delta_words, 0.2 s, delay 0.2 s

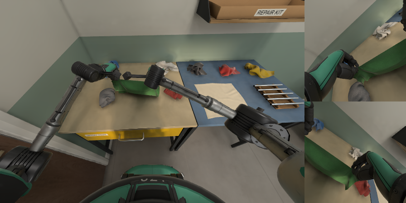R 2 377 424, 2 96 28, 7 -28 96, 0, tips 16 47 121, 22 59 126, 5 55 124, -13 51 121, -27 53 109. L -200 378 450, 4 96 27, -11 28 -95, 0, tips 16 -47 121, 21 -60 126, 4 -52 124, -12 -50 122, -28 -52 109. Base. Head 0 46. Camera 1300, 0 79 61, 100 0 0

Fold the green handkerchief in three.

R right 3 up 37 away 15 tipaway 2 ccw 3t503522489i498482493m500492497r500501500l500500500 L right 2 up 37 tipaway 2 ccw 4t503480489i499520492m500506497r500499500l500499500 B500500500
